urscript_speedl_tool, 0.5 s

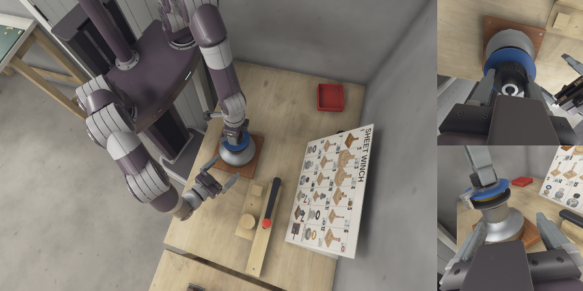R -66 903 274, 68 19 71, 72 1 -69, 94. L -27 832 375, 0 100 0, -31 0 -95, 55. Base. Camera 1033, -10 92 37, 99 11 0

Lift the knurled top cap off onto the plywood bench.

speedl(in_tool([-0.005, -0.047, 0.060, 0.29, 0.20, -0.07]), a=5) # right
rq_move(0) # right
speedl(in_tool([-0.002, 0.000, -0.001, 0.01, 0.00, -2.22]), a=5) # left
rq_move(133) # left
set_base([0.000, 0.000, 0.000])
